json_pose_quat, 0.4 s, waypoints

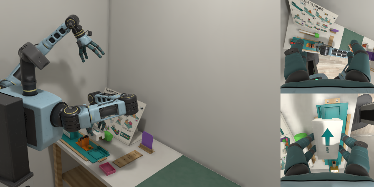R 398 -131 923, 0 -1 -100, -93 36 -1, 53, tips 19 -34 130, 19 35 131, -19 35 131, -19 -34 131. L 455 -68 1367, 35 -35 -87, -7 -93 35, 112, tips 19 66 131, 19 -66 131, -19 -66 131, -19 66 131. Base. Camera -723 -929 1697, 85 39 -35, 44 -90 7
{"right": {"position": [0.398, -0.131, 0.923], "rotation": [0.002, 0.565, -0.825, 0.005], "gripper": 0.053, "thumb": [0.019, -0.034, 0.130], "index": [0.019, 0.035, 0.131], "middle": [-0.019, 0.035, 0.131], "ring": [-0.019, -0.034, 0.131]}, "left": {"position": [0.455, -0.068, 1.367], "rotation": [0.183, 0.966, 0.000, 0.182], "gripper": 0.112, "thumb": [0.019, 0.066, 0.131], "index": [0.019, -0.066, 0.131], "middle": [-0.019, -0.066, 0.131], "ring": [-0.019, 0.066, 0.131]}, "base": [0.000, 0.000, 0.000]}

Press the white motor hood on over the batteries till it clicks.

{"right": {"position": [0.432, 0.032, 0.943], "rotation": [-0.003, 0.581, -0.814, 0.000], "gripper": 0.038, "thumb": [0.019, -0.014, 0.126], "index": [0.019, 0.001, 0.120], "middle": [-0.019, 0.003, 0.122], "ring": [-0.019, -0.003, 0.122]}, "left": {"rotation": [0.184, 0.966, 0.000, 0.182]}, "base": [0.000, 0.000, 0.001]}
